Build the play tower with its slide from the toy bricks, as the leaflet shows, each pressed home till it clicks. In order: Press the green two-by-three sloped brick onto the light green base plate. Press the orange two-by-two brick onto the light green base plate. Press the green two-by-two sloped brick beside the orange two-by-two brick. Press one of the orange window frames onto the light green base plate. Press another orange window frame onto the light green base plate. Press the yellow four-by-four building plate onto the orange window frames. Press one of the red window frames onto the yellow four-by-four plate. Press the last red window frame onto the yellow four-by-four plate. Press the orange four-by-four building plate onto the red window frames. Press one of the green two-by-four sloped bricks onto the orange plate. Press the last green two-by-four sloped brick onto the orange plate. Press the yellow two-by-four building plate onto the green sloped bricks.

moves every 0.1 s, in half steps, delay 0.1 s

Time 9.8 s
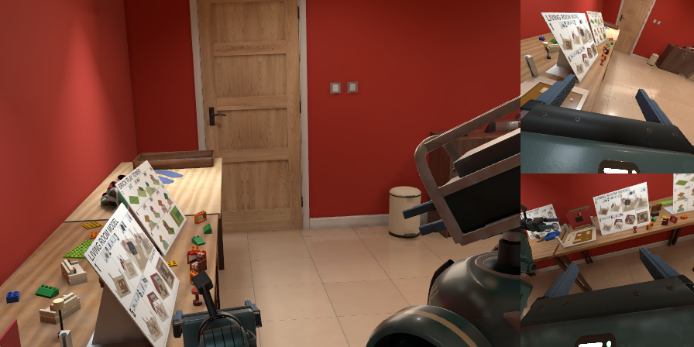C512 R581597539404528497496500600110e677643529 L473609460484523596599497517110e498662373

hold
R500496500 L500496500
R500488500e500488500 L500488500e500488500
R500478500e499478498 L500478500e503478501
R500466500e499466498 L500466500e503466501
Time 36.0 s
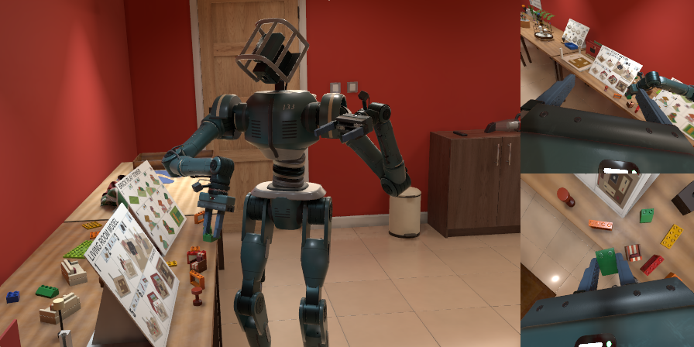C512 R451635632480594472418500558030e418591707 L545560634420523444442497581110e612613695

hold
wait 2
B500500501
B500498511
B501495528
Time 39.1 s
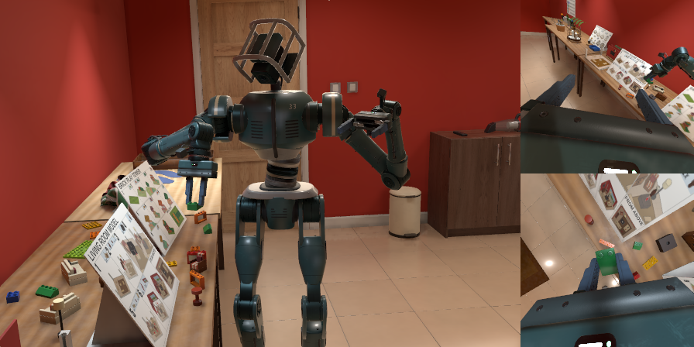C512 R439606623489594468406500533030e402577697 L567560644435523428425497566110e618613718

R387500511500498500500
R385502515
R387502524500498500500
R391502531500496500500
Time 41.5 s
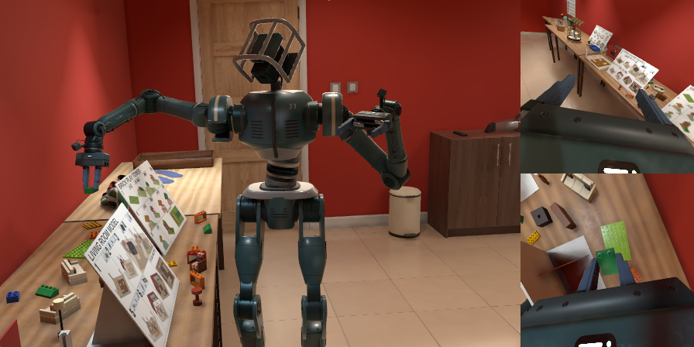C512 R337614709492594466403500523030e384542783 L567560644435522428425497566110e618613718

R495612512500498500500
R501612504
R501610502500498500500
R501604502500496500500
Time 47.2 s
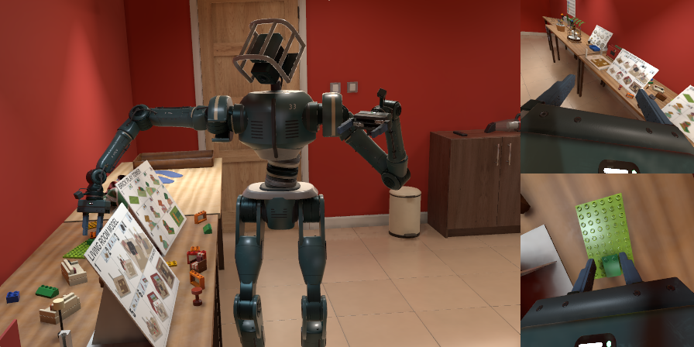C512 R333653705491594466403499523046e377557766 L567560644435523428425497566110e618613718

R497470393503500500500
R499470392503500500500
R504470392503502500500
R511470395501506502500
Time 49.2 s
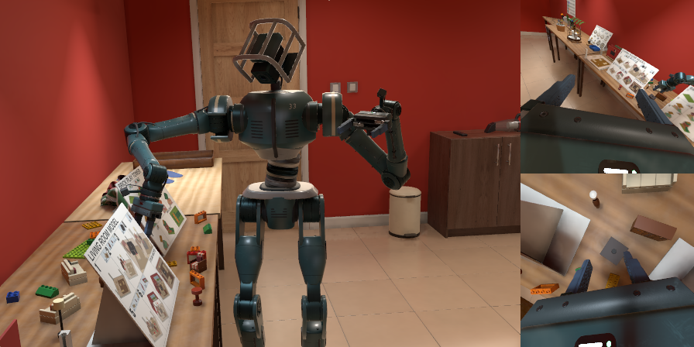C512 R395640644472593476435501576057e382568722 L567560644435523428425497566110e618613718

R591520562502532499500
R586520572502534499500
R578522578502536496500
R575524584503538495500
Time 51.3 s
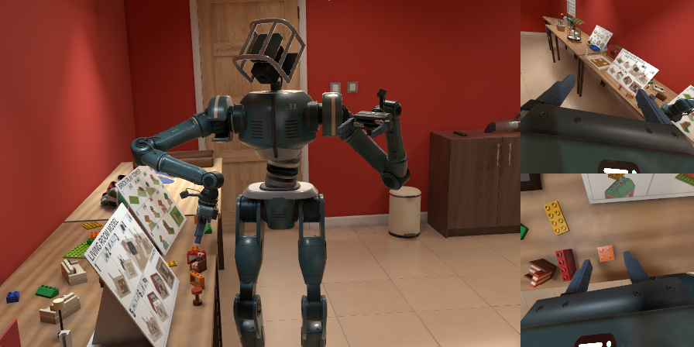C512 R434655682469595497490500600057e388581716 L567560644435523428425497566110e618613718

hold
hold
R497516497500504500500
R495530494500508500500
R492540494
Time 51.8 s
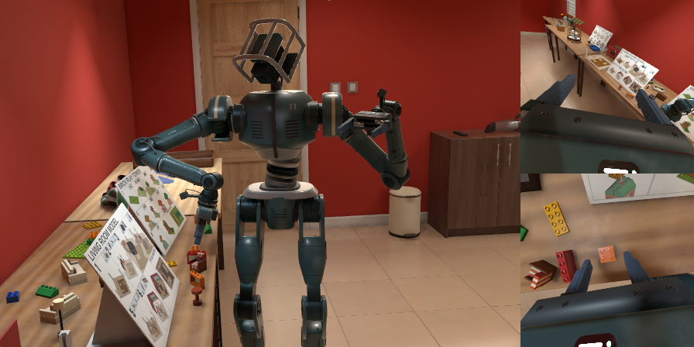C512 R433658681469595498493500600057e389582716 L567560644435523428425497566110e618613718

R491540495500504500500
R492534499
R494522499
R497510500
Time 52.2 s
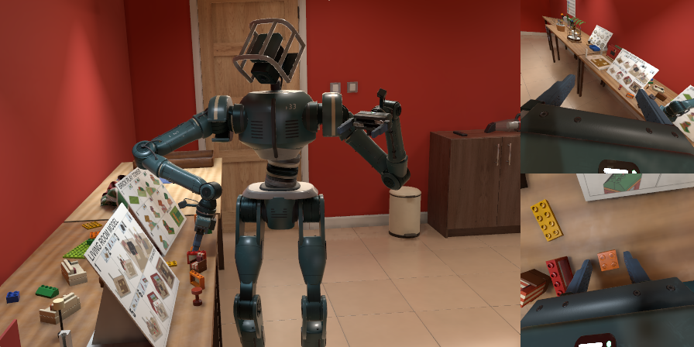C512 R431665681469595498495500600057e389585716 L567560644435523428425497566110e618613718

hold
R498500501
hold
R500500500
hold
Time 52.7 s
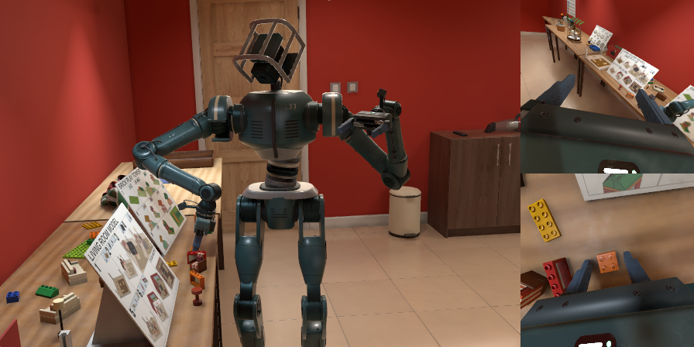C512 R431665681469595498495500600057e389585716 L567560644435523428425497566110e618613718

R502500499500500500460
R500500500500500500460
R500500500500500500460
R500500500500500500460
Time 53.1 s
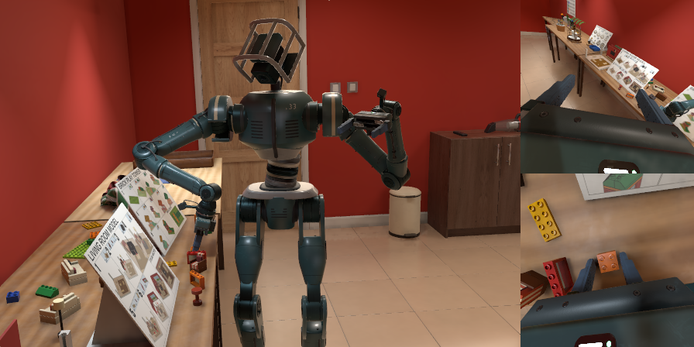C512 R431665681469595498495500600035e389585716 L567560644435523428425497566110e618613718

R500500500500500500465
hold
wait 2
R497484497
R492466494500496500500
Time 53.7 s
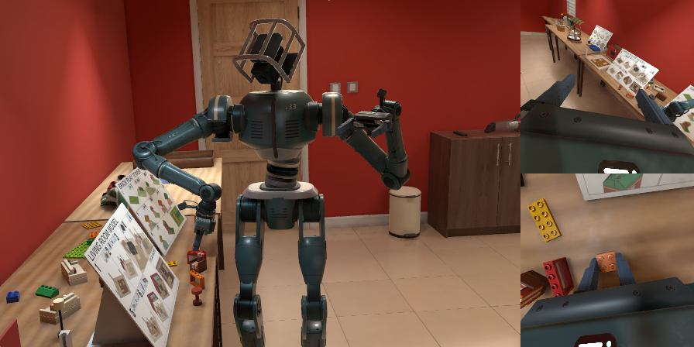C512 R431665681469595498495500600030e389585716 L567560644435523428425497566110e618613718

R476452481500490500500
R458446468500482500500
R439440452500476500500
R429438442500470500500
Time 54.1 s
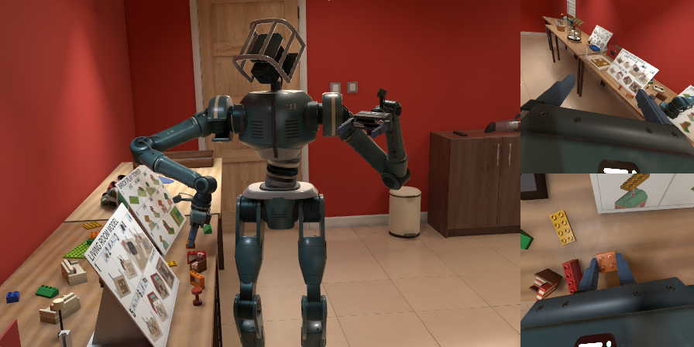C512 R427656677469595496488500599030e386580719 L567560644435523428425497566110e618613718

R423438439500468500500
R423438439500468500500
R425438440500470500500
R423438439500468500500
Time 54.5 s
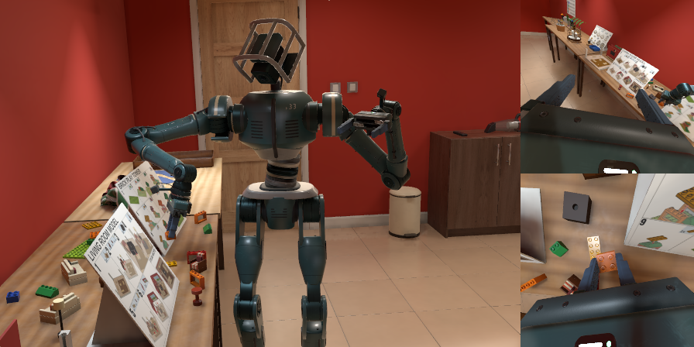C512 R411643665471595490467500594030e381571725 L567560644435523428425497566110e618613718

R419442440500468500500
R419446440499468498500e493472511
R416450442500466497500
R413456445503466497500
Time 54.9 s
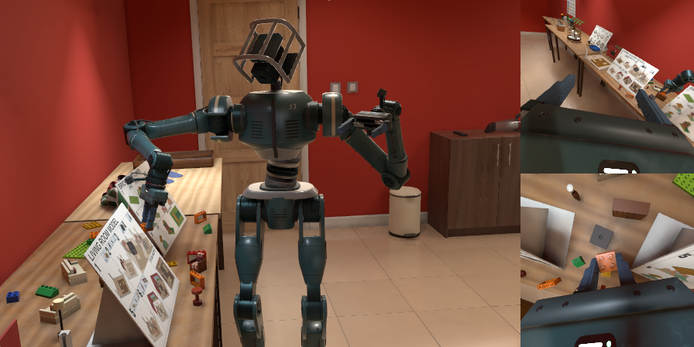C512 R395631652475595483446501584030e379565728 L567560644435523428425497566110e618613718

R405468451503466497500
R401482460503466495500
R397500482503470497500
R394514507503474500500
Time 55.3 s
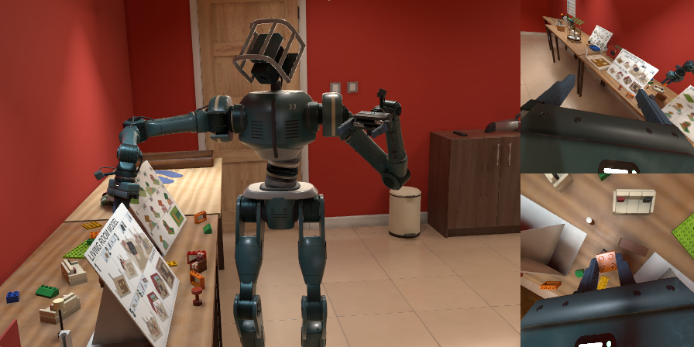C512 R373623642484597480426502567030e380563726 L567560644435523428425497566110e618613718

R396528532500480503500
R401534546498484504500
R408540558498488507500
R416542565498490507500
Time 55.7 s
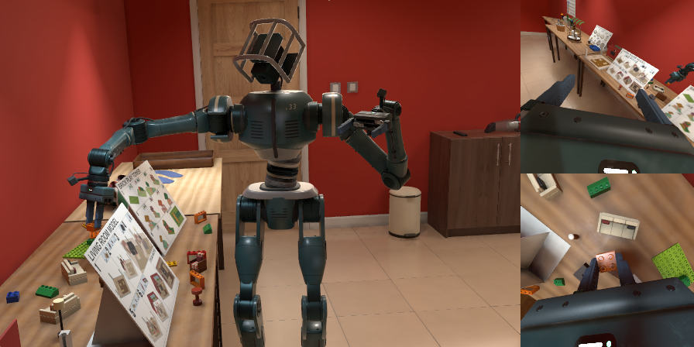C512 R354628647485596478418500557030e379564730 L567560644435523428425497566110e618613718

R426544574497490505500
R433544582497488503500
R444544588497484503500
R455544592498482501500
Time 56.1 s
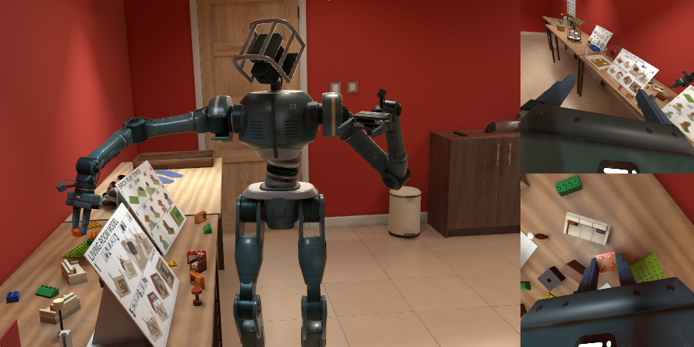C512 R336638664483595475413498550030e376565744 L567560644435523428425497566110e618613718

R471542600499480498500
R482540603497478497500
R491538601497476497500
R495540598500476497500
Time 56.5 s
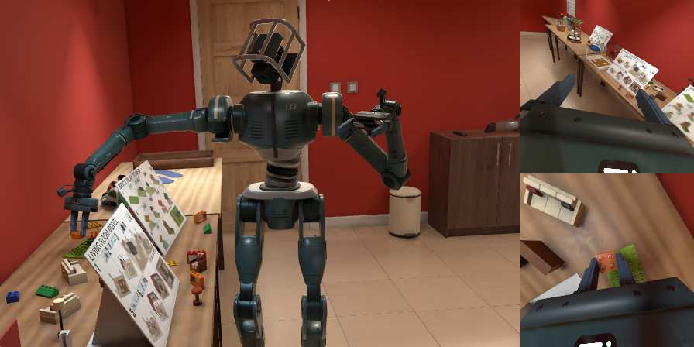C512 R330646685487595471407498536030e376561757 L567560644435523428425497566110e618613718

R497540581500482497500
R497540559500486497500
R498538535
R500532516502496499500
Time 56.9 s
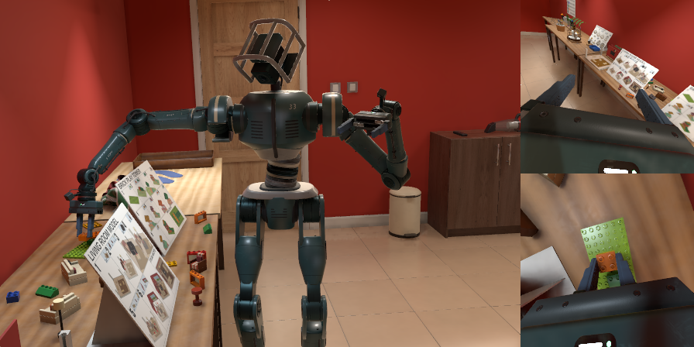C512 R329654700492595470403500524030e376560760 L567560644435523428425497566110e618613718

R501518502
R500506500
hold
hold
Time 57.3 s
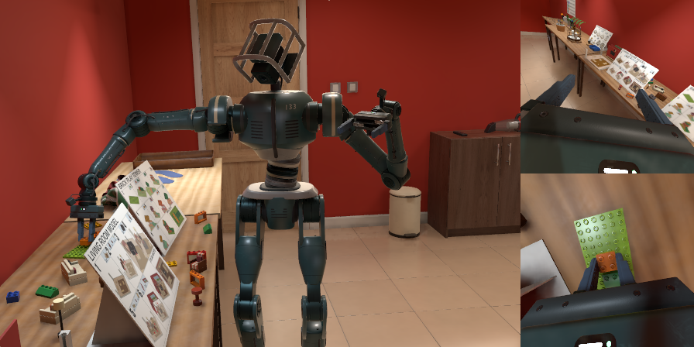C512 R329658701493595470403500523030e376561759 L567560644435523428425497566110e618613718

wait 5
R501502502
hold
hold
hold
R505502509498500501500
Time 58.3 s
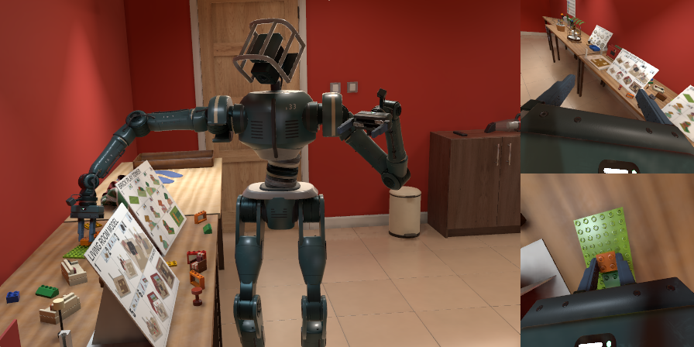C512 R330658701493595470403500523030e376561759 L567560644435523428425497566110e618613718

R508502516
R506506513498498501500
R502508506
R500512500
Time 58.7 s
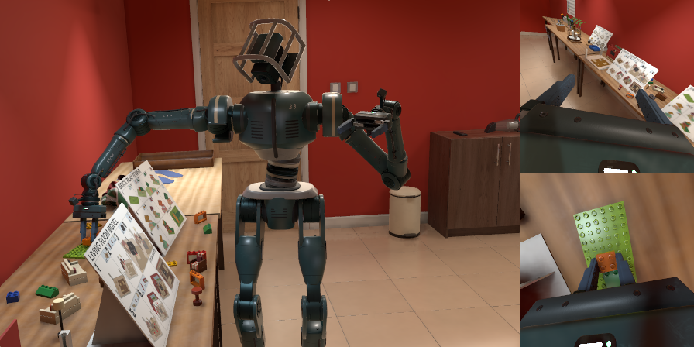C512 R331659703492595469403499522030e376560760 L567560644435523428425497566110e618613718

R500510500
R500510500
R500510500
R500512500
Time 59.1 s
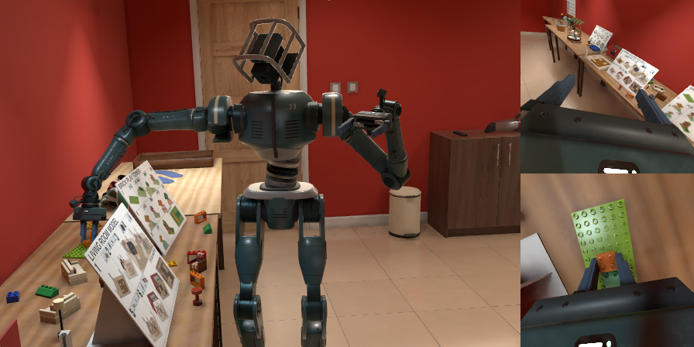C512 R331661703492595469403499523030e376561759 L567560644435523428425497566110e618613718

R500516500
R500524500503500497500
R500532500
R501534502503500500500
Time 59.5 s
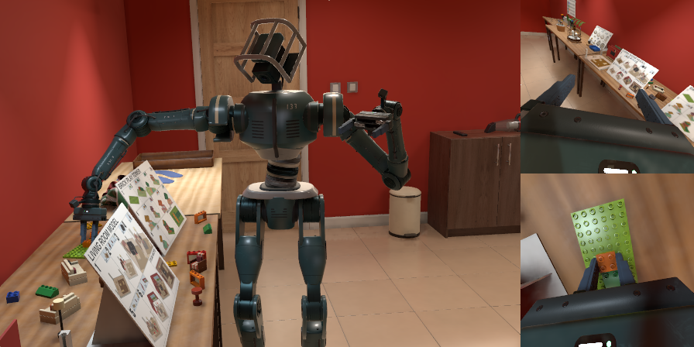C512 R330661703491595469403499523030e376561759 L568560644435522428425497566110e618613718

R501534502500500500500
R501534502500498497500
R501532502502498496500
R500522500
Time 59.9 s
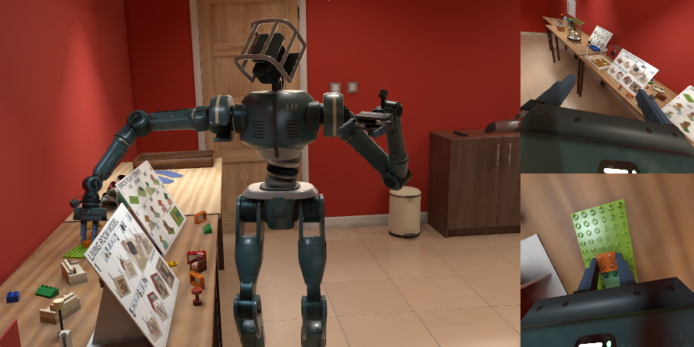C512 R330661703491594468403499523030e376561759 L568561644435522428425497566110e618613719

R500514500502500499500
R500510500
hold
hold
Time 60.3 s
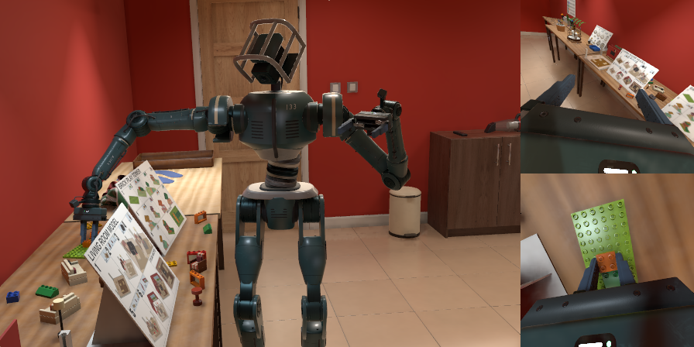C512 R330661703491594468403499523030e376561759 L567560644435522428425497566110e618613718

R500504500
R500496500
hold
hold
hold
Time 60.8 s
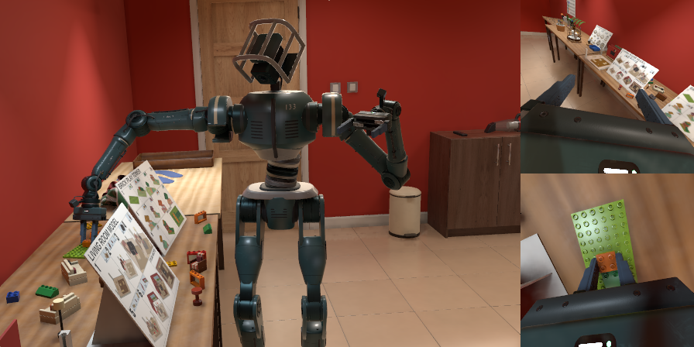C512 R330660703492595469403499523030e376560760 L566560644435523428425497566110e618613718

hold
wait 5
R500498500
hold
hold
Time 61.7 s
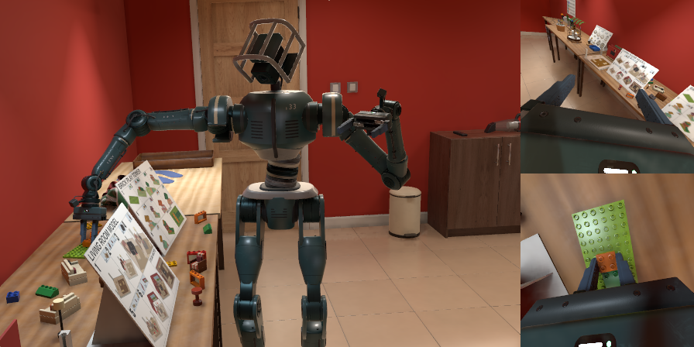C512 R330660703492595468403499523030e376560760 L567560644435523428425497566110e618613718

hold
R499500498
R497498500500498500500
R497500500
R497502500
R500506500
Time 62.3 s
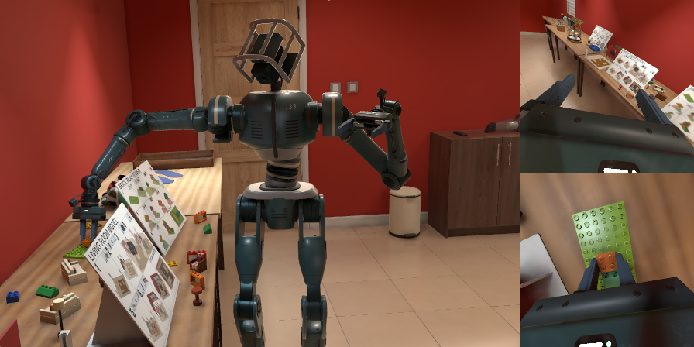C512 R330660703492595468403499522030e376560760 L567560644435523428425497566110e618613718

R500510500
R500512500
R500516500502500499500
R500524500504500499500
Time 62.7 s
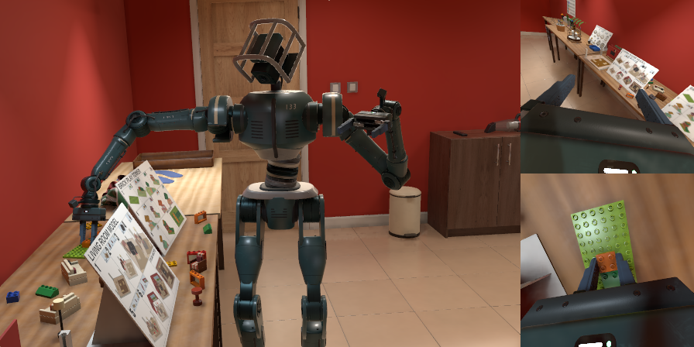C512 R330661703492594468403499522030e376561758 L567560644435522428425497566110e618613718

R500532500
R501534502503500500500
R501534502501500502500
R501534502500500500500
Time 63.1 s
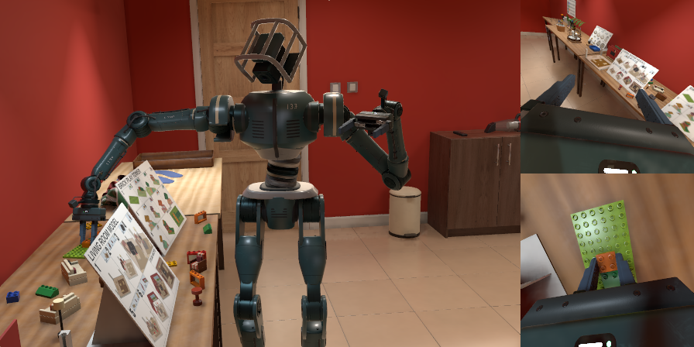C512 R330661703492595468403499523030e376562758 L568560644435522428425497566110e618613718

R500532500500500497500
R500522500
R500512500503500500500
R500510500
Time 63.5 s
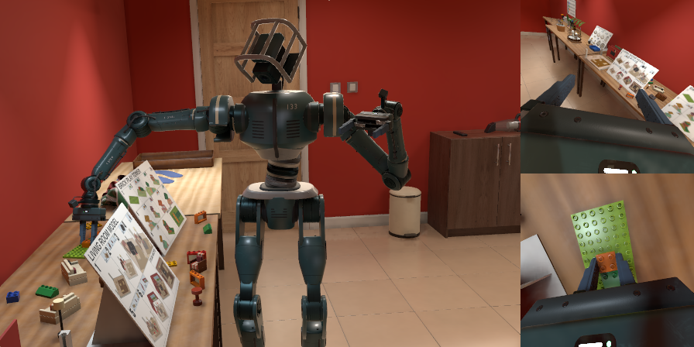C512 R330661703492594468403500523030e376562758 L568561644435522428425497566110e618613718

hold
hold
hold
R500502500
R500496500
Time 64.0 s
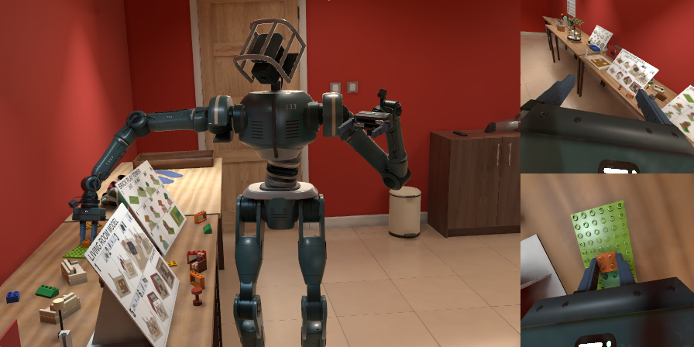C512 R330661703492594468403499523030e376561759 L567560644435522428425497566110e618613718

R500494500
hold
hold
R500500500
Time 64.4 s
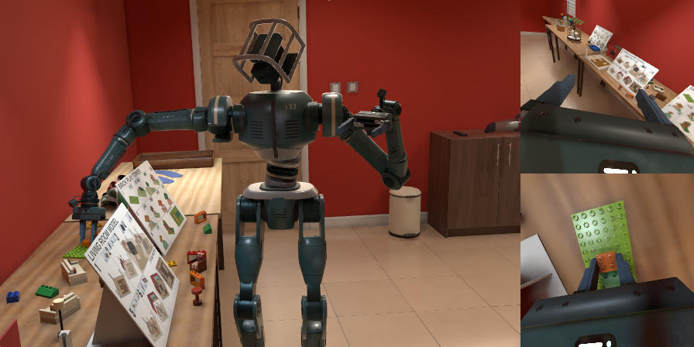C512 R330660703492595469403499523030e376561759 L567560644435523428425497566110e618613718

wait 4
R500498500
hold
R500502500
R500506500
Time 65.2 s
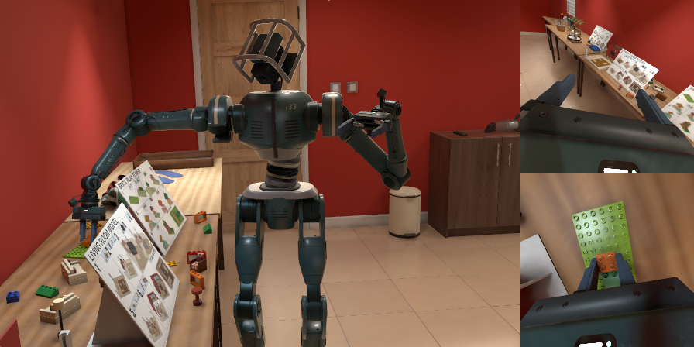C512 R330660703492595469403499523030e376560760 L567560644435523428425497566110e618613718

R500510500
R501512502
R501516502
R501524502503500497500
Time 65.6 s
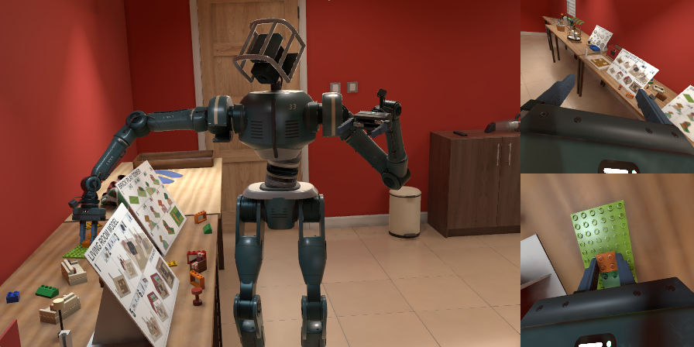C512 R330661703492594468403499523030e376561759 L567560644435523428425497566110e618613718

R501532502506500498500
R501534502504500499500
R501534502501498502500
R501534502502498499500
